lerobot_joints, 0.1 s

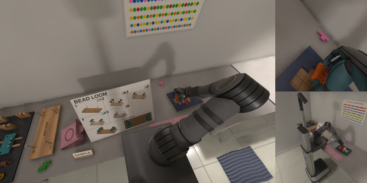R joints 80 37 28 120 60 20 -121, 366 -256 36, 0 0 -100, 100 9 0, 22, tips 13 16 91, 14 62 91, 5 37 52. Torso joints 582. Base. Camera 9 140 724, 56 -14 -81, -25 -97 0
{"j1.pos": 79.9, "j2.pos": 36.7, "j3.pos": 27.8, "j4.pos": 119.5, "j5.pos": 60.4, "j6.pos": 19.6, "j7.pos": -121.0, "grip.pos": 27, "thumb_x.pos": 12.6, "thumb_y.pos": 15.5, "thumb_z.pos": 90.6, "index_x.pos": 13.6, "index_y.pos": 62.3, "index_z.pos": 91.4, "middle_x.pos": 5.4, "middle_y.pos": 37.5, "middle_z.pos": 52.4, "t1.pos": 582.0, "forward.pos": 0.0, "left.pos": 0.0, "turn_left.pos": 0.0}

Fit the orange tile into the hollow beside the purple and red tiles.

{"j1.pos": 79.0, "j2.pos": 37.6, "j3.pos": 27.1, "j4.pos": 119.0, "j5.pos": 59.9, "j6.pos": 19.1, "j7.pos": -120.4, "grip.pos": 8, "thumb_x.pos": 12.7, "thumb_y.pos": 23.4, "thumb_z.pos": 88.5, "index_x.pos": 14.7, "index_y.pos": 54.1, "index_z.pos": 89.1, "middle_x.pos": 5.4, "middle_y.pos": 37.5, "middle_z.pos": 52.3, "t1.pos": 582.0, "forward.pos": 0.0, "left.pos": 0.0, "turn_left.pos": 0.0}
